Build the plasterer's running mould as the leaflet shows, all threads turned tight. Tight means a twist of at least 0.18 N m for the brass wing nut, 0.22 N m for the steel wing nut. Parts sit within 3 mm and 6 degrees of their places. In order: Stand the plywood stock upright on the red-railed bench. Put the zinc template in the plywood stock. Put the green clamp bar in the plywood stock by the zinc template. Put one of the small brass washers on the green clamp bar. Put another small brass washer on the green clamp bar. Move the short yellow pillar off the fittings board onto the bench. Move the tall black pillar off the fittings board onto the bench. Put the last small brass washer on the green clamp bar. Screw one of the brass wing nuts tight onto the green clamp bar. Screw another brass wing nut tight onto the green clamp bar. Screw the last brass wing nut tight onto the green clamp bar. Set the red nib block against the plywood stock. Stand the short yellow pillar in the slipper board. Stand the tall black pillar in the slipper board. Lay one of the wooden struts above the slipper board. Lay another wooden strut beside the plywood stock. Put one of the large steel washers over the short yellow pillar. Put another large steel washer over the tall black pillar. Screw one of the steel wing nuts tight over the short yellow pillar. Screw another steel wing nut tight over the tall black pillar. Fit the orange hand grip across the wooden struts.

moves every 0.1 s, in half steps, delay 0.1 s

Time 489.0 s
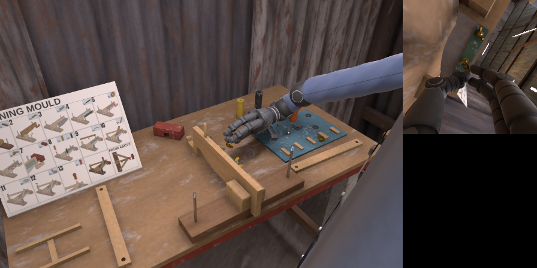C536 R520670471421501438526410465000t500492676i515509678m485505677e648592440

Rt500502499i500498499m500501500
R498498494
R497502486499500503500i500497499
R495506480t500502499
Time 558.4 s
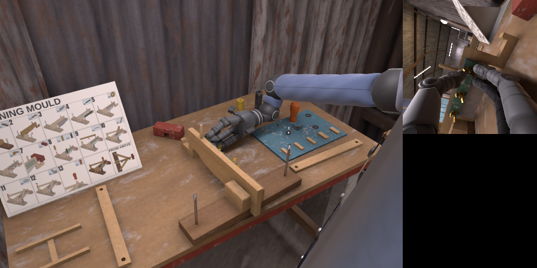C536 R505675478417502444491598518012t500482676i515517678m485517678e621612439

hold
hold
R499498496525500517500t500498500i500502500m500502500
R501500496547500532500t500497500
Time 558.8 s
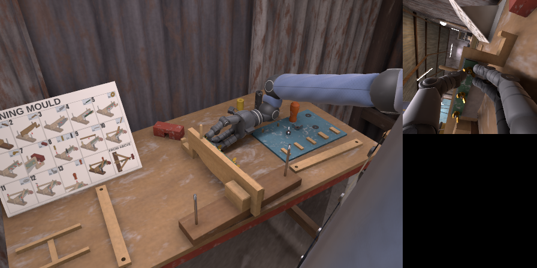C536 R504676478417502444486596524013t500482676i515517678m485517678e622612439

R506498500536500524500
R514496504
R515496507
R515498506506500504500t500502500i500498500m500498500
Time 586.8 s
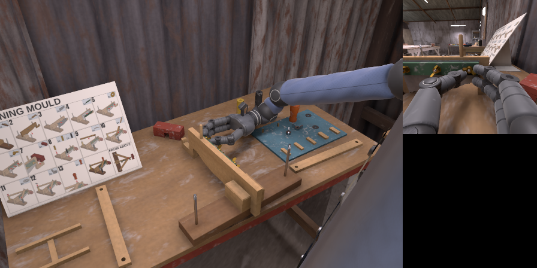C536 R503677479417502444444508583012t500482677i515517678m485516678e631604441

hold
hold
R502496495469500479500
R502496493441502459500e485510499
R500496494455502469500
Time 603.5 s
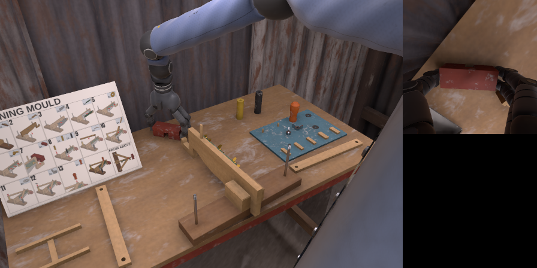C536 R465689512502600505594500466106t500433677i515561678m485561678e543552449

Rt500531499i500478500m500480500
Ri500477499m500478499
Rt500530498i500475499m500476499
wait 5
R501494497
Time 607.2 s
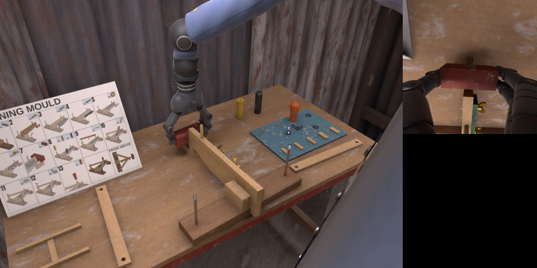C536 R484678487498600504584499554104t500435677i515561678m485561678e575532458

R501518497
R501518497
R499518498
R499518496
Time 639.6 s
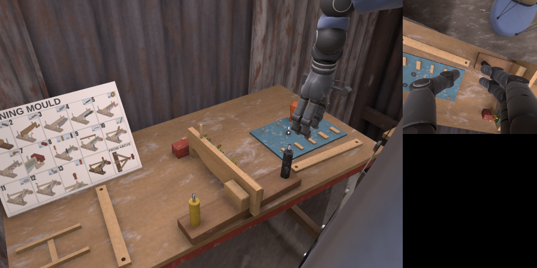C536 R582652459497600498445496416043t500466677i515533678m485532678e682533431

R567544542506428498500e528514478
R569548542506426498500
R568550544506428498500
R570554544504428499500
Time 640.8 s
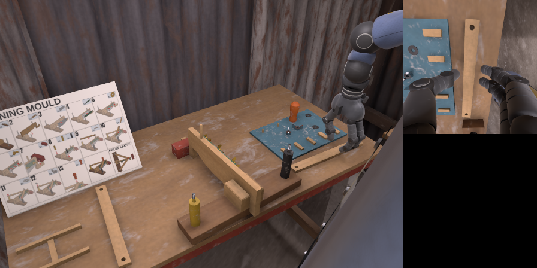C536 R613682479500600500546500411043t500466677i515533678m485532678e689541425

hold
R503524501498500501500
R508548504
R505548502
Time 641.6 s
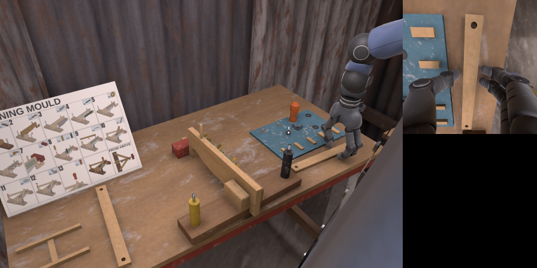C536 R614691480500600500546500411043t500466677i515532678m485532678e686543427

hold
hold
R499502496m500501500
R499498496t500504500i500497500m500497500
Ri500496500m500496500
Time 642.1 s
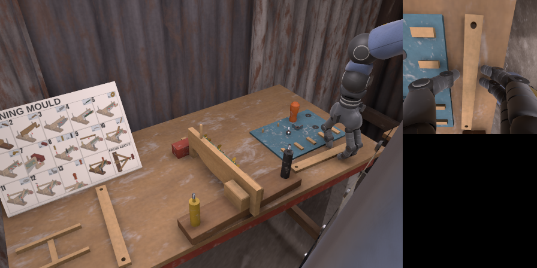C536 R614691480500600500546500411041t500467676i515532678m485531678e686544427

Rt500505500m500496500
Rt500505500i500496500m500496500
R501498496t500505500i500496500m500496500
Rt500505500m500496500
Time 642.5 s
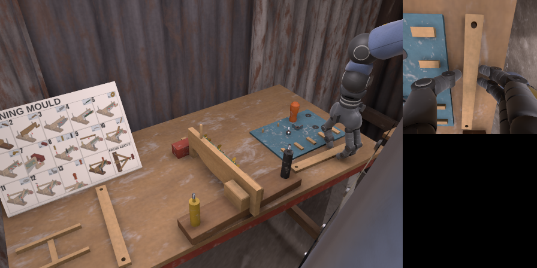C536 R614691480500600500546500411033t500471677i515528678m485527678e687544427

Rt500505500i500496500m500496500
Rt500505500i500496500m500501500
Rt500500499m500501500
Rt500505498m500496499
Rt500515495i500490497m500488497
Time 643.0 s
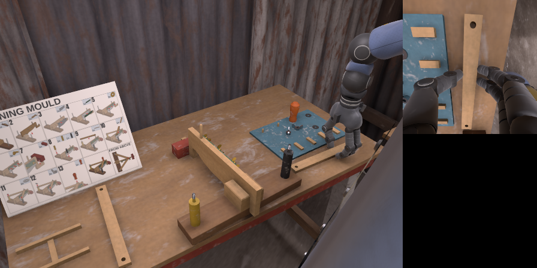C536 R614691480500600500546500411030t500473677i515525678m485526678e687544427

Rt500525490i500484494m500481494
Rt500526489i500482493m500481493
Ri500481493m500480493
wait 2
R499476496
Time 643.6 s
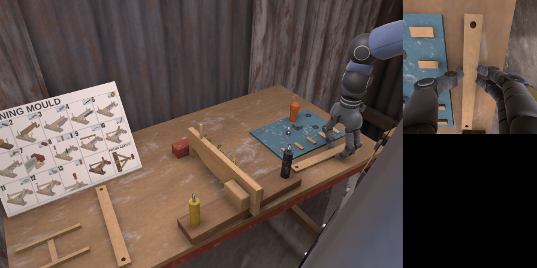C536 R614691480500600500546500411025t500476676i515524677m485524678e687544427

R497452497
R485428499
R467416497
R435414497
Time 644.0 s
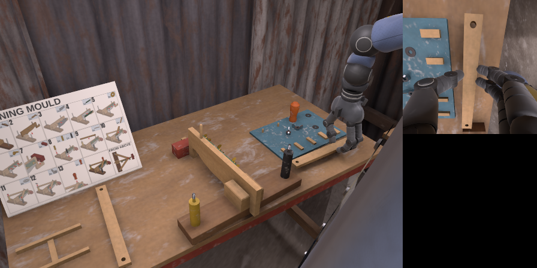C536 R612680480499600500546500411025t500476676i515524677m485524678e690542425

R405422495
R387434492
R382440490
R382448484497498499500e420480555
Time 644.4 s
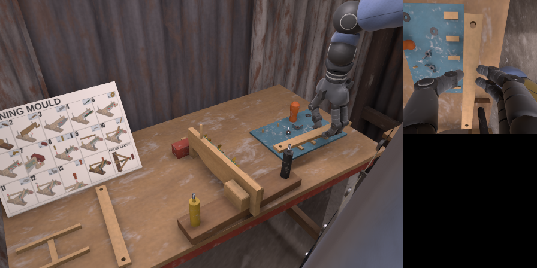C536 R589664479500600500546500411025t500476676i515524677m485524678e678538434

R382454477498490501500e415478553
R385458474500478500500e415478548
R385460472500468500500e416478546
R387462467500460500500e415478542
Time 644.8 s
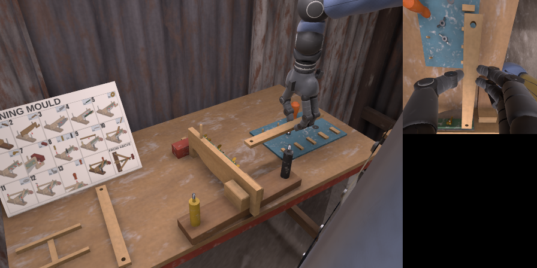C536 R563655475500600500558500419025t500476676i515524677m485524678e659532445

R393466465500456500500e416478538
R393468461500454500500e414480534
R392468457500452500500e409482531
R396472451500450500500e410482527
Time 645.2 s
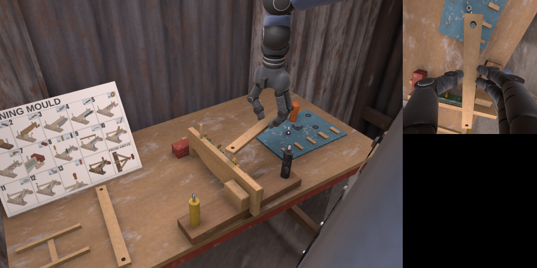C536 R543649468501600500580499439025t500476676i515524677m485524678e639527453

R396470449499452503500e412478522
R396474445499454503500
R401478439500456500500
R405486433500460500500
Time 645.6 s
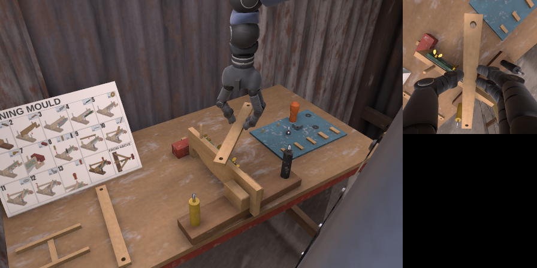C536 R517644456501600500597499475025t500476676i515524677m485524678e618523457

R414494435500468500500e410494510
R436508450500480500500e432500506
R462516469e461512505
R486514484498498501500e486514503
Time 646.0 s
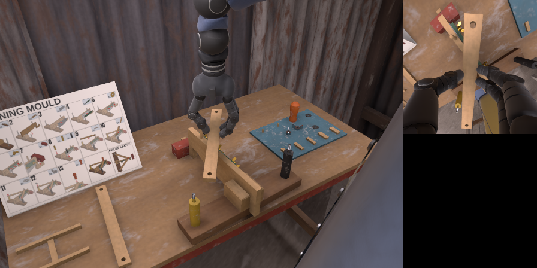C536 R503645446501600500600499491025t500476676i515524677m485524678e602522459

R497504492
hold
hold
R482496496
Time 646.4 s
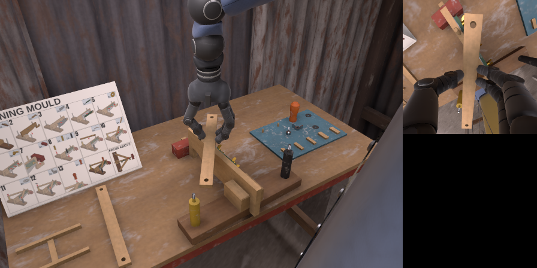C536 R503646445501600500600499491025t500476676i515524677m485524678e601523459

R464496493
R455498492499500498500
R456498494497498499500e448486497
R475498496e469478496
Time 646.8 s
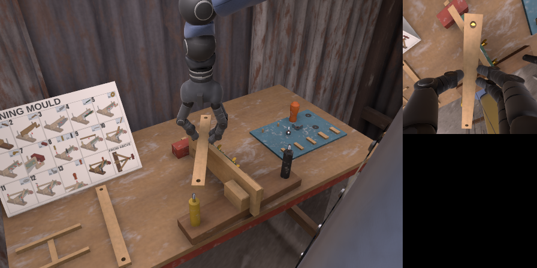C536 R495647444502600499600498492025t500476676i515524677m485524678e592521459

R497500497e488480496
R506506498
R504508499
R501510497
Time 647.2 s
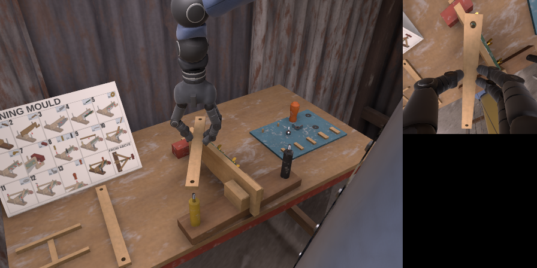C536 R494648444502600498600498492025t500476676i515524677m485524678e591519458

R497508497
R497504499
R498500501
R497498497
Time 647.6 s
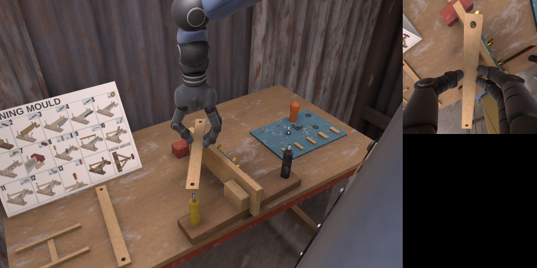C536 R494650445502600498600498492025t500476676i515524677m485524678e590520459

R495498493
R499500492
R504500492
R505498496
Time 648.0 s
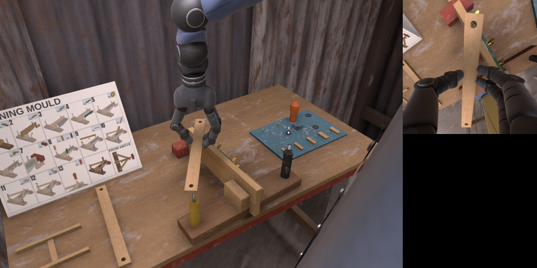C536 R494650444502600498600498492025t500476676i515524677m485524678e590521459

R504498501
R500500500
R497500497
R497498497
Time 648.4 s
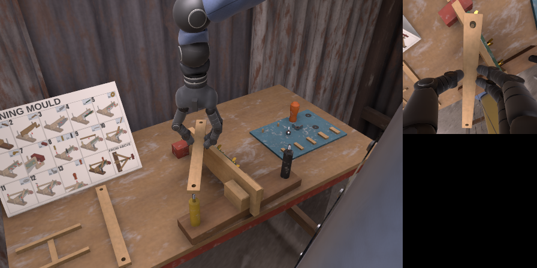C536 R494651444502600498600498492025t500476676i515524677m485524678e590521459

Rt500524491i500481493
hold
hold
R499502496
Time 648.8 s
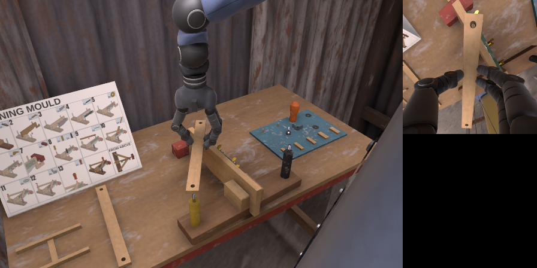C536 R494651444502600498600498492025t500476676i515524677m485524678e590521459

R499510496
R501514497
R501512497500498500500
R501512496
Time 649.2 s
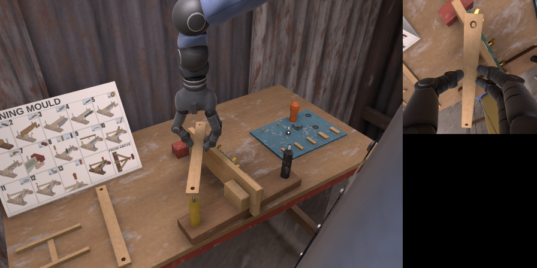C536 R494654444502600498600498493025t500476676i515524677m485524678e590523459

R499512496502502499500
R497512499
R497512499500502500500
R499512496
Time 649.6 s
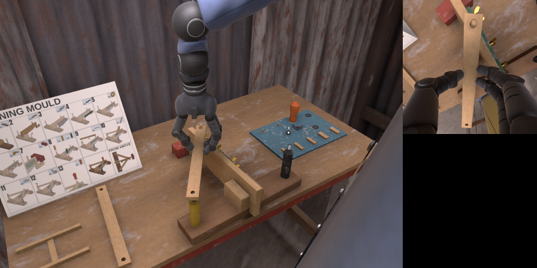C536 R494657444502600499600498492025t500476676i515524677m485524678e589525459

R501512497
R501512497500498500500
R501512497500496500500
R499510498
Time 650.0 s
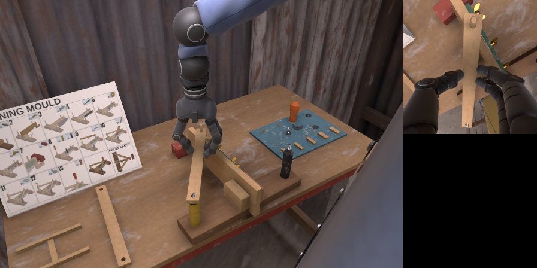C536 R494660444502600498600498493025t500476676i515524677m485524678e588527459

R499510496500502500500
hold
hold
R499498498
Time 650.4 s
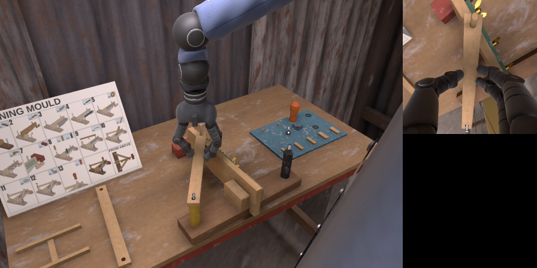C536 R494662444502600498600498492025t500476676i515524677m485524678e588528459

Re500496500
hold
hold
hold
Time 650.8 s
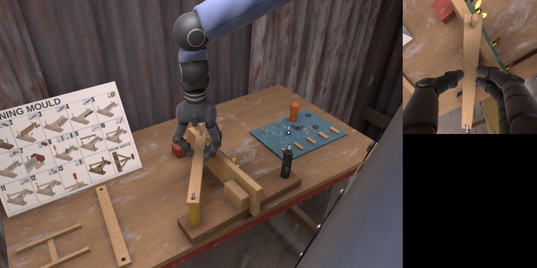C536 R494662444502600498600498492025t500476676i515524677m485524678e588527459

hold
Rt500512496i500490497m500490497
Rt500501500i500499500m500499500
Rt500499500i500501500m500501500
Rt500498500i500503500m500503500
Rt500497500i500503500m500503500
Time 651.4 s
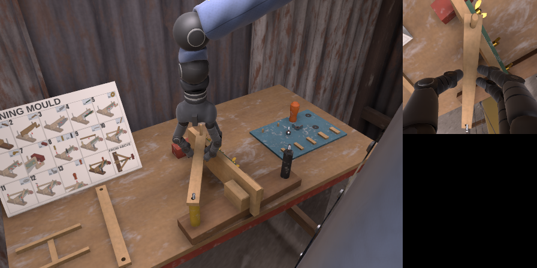C536 R494662444502600498600498492029t500474677i515525678m485526678e588527459

Rt500493500i500507500m500506500
Rt500493500
Ri500504500m500504500
hold
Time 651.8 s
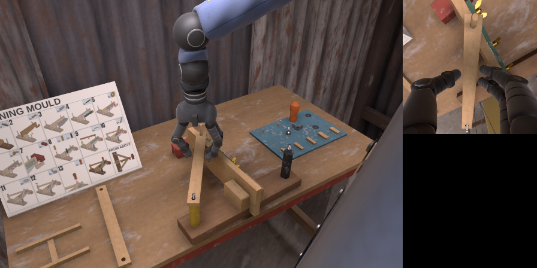C536 R494662445502600498600498492042t500467677i515532678m485531678e588527459

hold
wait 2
R499478496
R497458497
R489450493
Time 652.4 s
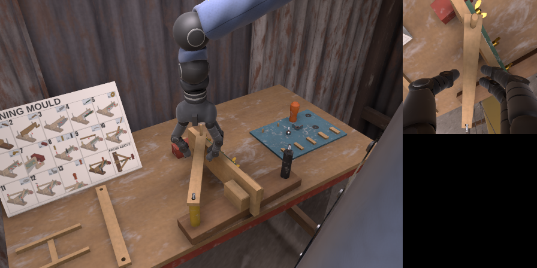C536 R494659445502600498600498492044t500466677i515532678m485532678e588525459

R478456486500496500500
R449476475502490499500
R422500464502486499500
R402518456500482500500e396512487
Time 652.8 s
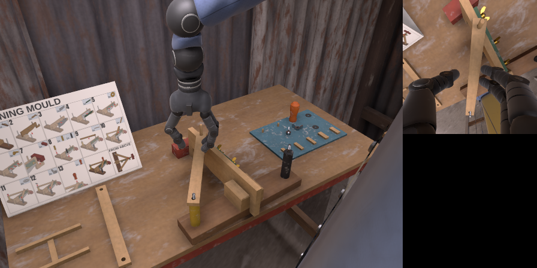C536 R484653440502600499600498498044t500466677i515532678m485532678e578523458

R394524452501478502500e395516483
R396530451501476502500e391526478
R398534450501476502500e394532475
R396536451501476504500e394532469
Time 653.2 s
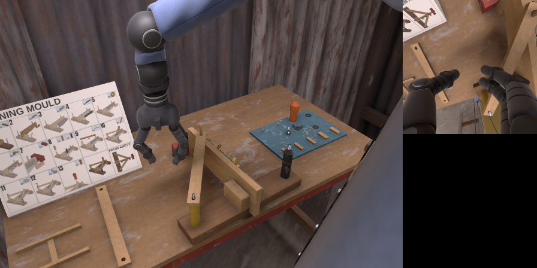C536 R464659432502600499599498513044t500466677i515532678m485532678e554527453

R399540452503474503500e397532464
R400544454503474503500e400534461
R402546456501478504500e402536456
R411554457501482502500e411544457
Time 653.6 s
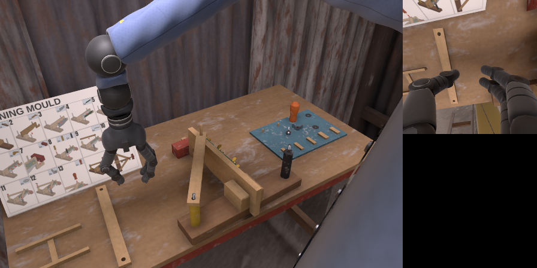C536 R439670421501600500594499533044t500466677i515532678m485532678e531533444

R424556463503484501500
R449550475503490503500
R472540486501494504500
R492522496
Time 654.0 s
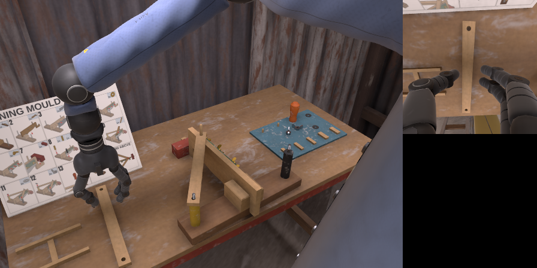C536 R427680416501600501591499541044t500465677i515532678m485532678e519541437

hold
hold
hold
R498522501
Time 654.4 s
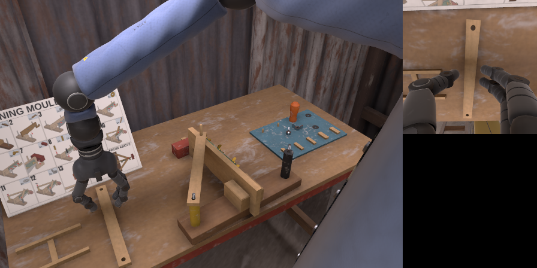C536 R427682416500600500591500541044t500465677i515532678m485532678e519542437

R498546505497500499500
R499548503
R500532500
R501512497
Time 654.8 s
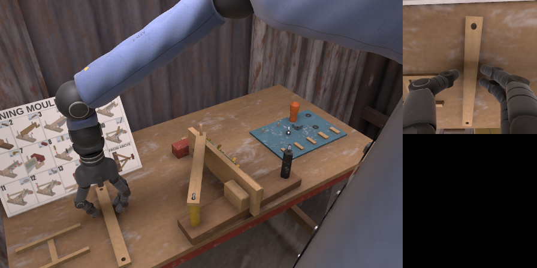C536 R426691417501600499591500542044t500466677i515532677m485532678e517548436

Ri500500501
Rt500501500
hold
Ri500501501
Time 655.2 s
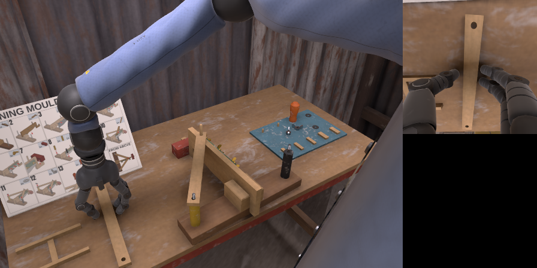C536 R427691417500600500591500541044t500465677i515532678m485532678e517548436

R501502497
R501500497t500505500i500497501m500497501
R501498497i500496500m500496500
Rt500505500i500495500m500495500
Rt500505500i500495500m500494500
Rt500505500i500495500m500495500
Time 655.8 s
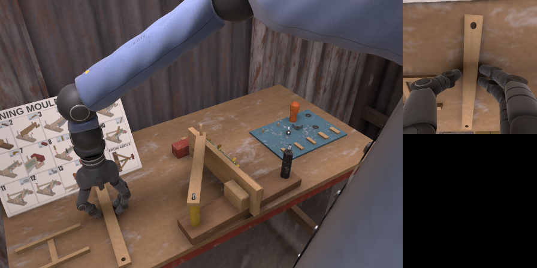C536 R427691417501600499591500541035t500471677i515529678m485528678e517548436

Rt500505500i500495500m500495500
Rt500501500i500495500m500499500
Rt500505499i500497499m500496499
Rt500515495i500490497m500489497
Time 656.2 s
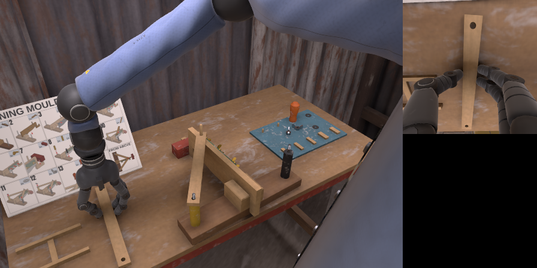C536 R427691417500600499591500542026t500476676i515525678m485525678e517548436

Rt500524490i500483494m500482493
Rt500526488i500481493m500479492
Rt500526489i500480493m500478492
Rt500525489
hold
Ri500480493
R501496497
R501478497
R499456498
R502430499500496500500
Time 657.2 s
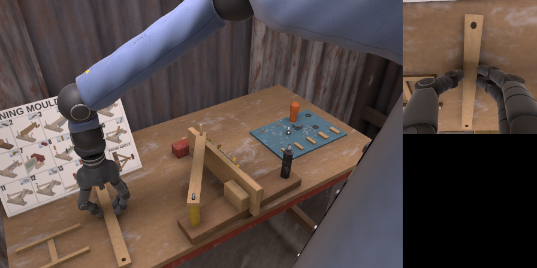C536 R427687417500600499591500541025t500476676i515524678m485524678e519545437

R509412501500492500500
R522398509500486500500
R539392516500482500500e541416520
R558400528500480500500e560420528
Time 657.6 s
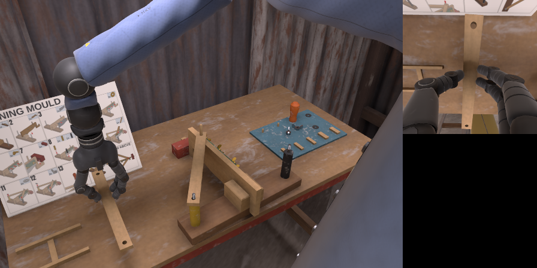C536 R432666419499600500587501550025t500476676i515524678m485524678e526530441

R574410538499480498500e574432531
R587428544499478498500e585442532
R593442548499476498500e591448530
R598452551499476498500e597456530
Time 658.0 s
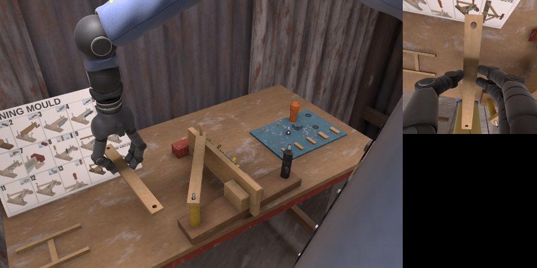C536 R450650429499600500577500563025t500476676i515524678m485524678e545515448

R600462550499474498500e598466527
R603470553499474498500e599470523
R603474553499476498500e599474519
R604476555499476498500e603476515
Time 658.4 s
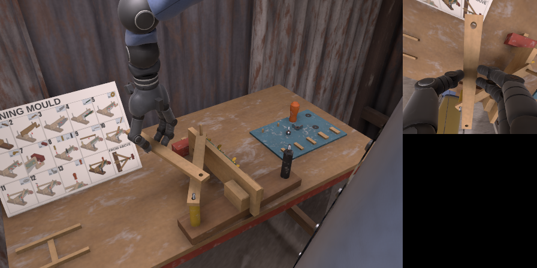C536 R472644440499600500564501577025t500476676i515524678m485524678e568507453

R606482555499474498500e604482513
R606484555502476499500e604486508
R606488555502478499500e603490505
R606492555499480498500e600494501
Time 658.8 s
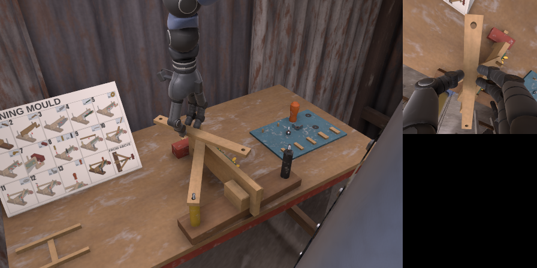C536 R492641451499600500551500586025t500476676i515524678m485524678e592503455

R603496553499480498500e599504500
R599504553502482499500e607536503
R590512547502486499500e596544503
R567520534499492498500
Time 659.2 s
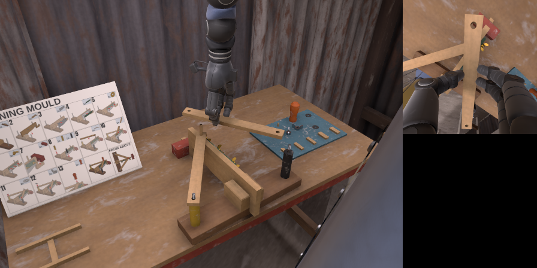C536 R517642464499600500537500593025t500476676i515524678m485524678e615507455

R538524519
R513516506
R502504499502500499500
hold
